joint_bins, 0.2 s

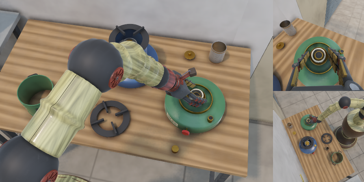R joints 13 20 45 85 -97 22 -51, 670 -248 118, 40 -47 -79, -76 -64 0, 74. Torso joints 245. Camera 54 -287 1151, 45 22 -86, 37 -93 -5

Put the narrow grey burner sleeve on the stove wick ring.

125 121 128 135 130 129 127 137 128
